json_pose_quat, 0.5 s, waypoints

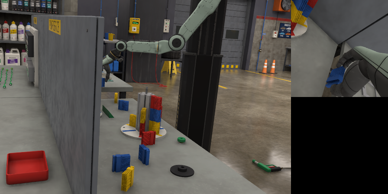R -40 -678 146, -26 -3 -97, 11 -99 0, 56, tips 19 19 148, 31 93 150, 8 94 150, -13 51 67. Base. Camera 1944 -576 510, -97 10 -23, 8 99 7
{"arm": {"position": [-0.040, -0.678, 0.146], "rotation": [0.008, 0.990, 0.057, -0.131], "gripper": 0.056, "thumb": [0.019, 0.019, 0.148], "index": [0.031, 0.093, 0.150], "middle": [0.008, 0.094, 0.150], "ring": [-0.013, 0.051, 0.067]}, "base": [0.000, 0.000, 0.000]}

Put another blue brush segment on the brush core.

{"arm": {"position": [0.142, -0.600, 0.133], "rotation": [0.043, 0.936, 0.327, -0.123], "gripper": 0.041, "thumb": [0.020, 0.038, 0.145], "index": [0.030, 0.083, 0.149], "middle": [0.008, 0.084, 0.148]}}
